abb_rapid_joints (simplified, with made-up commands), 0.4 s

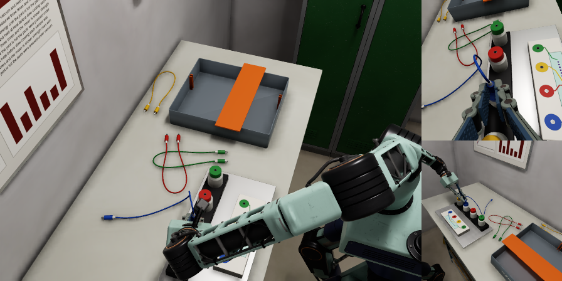R joints -73 54 -38 91 -12 64 126, 464 208 127, 22 -68 -69, -97 -25 -6, 11. Torso joints 380. Base. Camera 223 763 1105, 22 -63 -74, -94 -33 0
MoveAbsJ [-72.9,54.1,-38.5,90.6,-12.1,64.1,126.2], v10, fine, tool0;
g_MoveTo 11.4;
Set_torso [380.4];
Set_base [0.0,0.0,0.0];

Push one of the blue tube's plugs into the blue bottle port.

MoveAbsJ [-69.7,56.6,-37.5,86.6,-8.4,66.9,127.5], v40, fine, tool0;
g_MoveTo 0.0;
Set_torso [379.0];
Set_base [-0.1,0.0,0.0];
